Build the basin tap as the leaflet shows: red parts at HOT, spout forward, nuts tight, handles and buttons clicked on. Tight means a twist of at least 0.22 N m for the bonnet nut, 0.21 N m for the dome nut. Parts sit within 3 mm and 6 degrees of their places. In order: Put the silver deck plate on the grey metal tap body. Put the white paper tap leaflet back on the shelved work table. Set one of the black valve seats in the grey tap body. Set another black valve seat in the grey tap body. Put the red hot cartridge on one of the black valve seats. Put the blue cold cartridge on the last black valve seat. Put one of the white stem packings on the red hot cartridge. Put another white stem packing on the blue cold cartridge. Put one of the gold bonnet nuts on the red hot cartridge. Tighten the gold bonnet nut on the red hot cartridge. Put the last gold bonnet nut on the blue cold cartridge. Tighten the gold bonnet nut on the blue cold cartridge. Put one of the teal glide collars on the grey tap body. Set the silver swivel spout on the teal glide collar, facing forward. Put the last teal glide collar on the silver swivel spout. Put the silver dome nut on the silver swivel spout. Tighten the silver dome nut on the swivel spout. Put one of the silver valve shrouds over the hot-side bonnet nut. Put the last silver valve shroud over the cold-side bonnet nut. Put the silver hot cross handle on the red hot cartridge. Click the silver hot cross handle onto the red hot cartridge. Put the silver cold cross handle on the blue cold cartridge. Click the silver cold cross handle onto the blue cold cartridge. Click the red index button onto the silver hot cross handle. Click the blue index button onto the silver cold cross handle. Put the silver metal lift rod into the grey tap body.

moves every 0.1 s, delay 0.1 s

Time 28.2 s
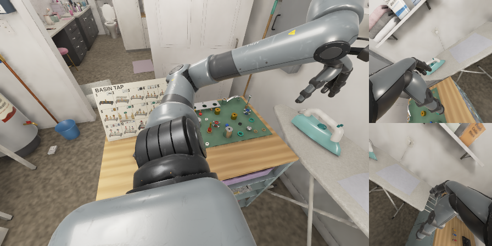C545 R643562209501600500598499522096t517487622i529606623m506607625r482607621e571537128 L592561342500600500407500462094t517508623i529398624m506397625r482397621e496561359 E578546

L487530551501483501500t500501500
L486530550501484501500
L485531551501484500500
L484531551501483500500
L483531550500483501500
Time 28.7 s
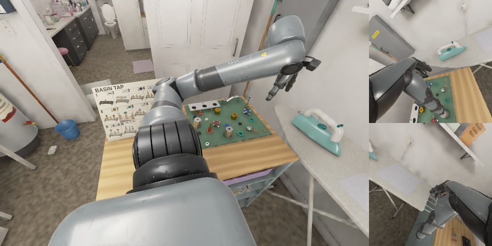C545 R643562209501600500598499522096t517487622i529606623m506607625r482607621e571537128 L584577370500600501423500436095t517509623i529398624m506397625r482398621e485571357 E578546

L482531549500484501500
L482532549501484500500
L481532547501483500500
L479533547501483500500
L478533546501484500500
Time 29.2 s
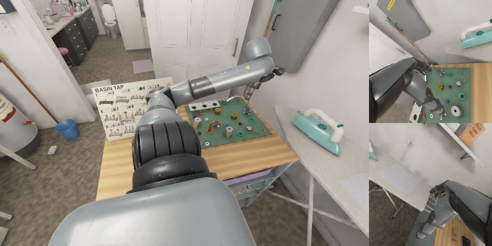C545 R643562209501600500598499522096t517487622i529606623m506607625r482607621e571537128 L574594397499600500446500416095t517509623i529398624m506397625r482398621e479577354 E578546

L477534545501483500500
L475534543501483500500e498506497
L474534541501483500500e499505498
L472535540501484500500e501506497
L469536538501484500500e503508497
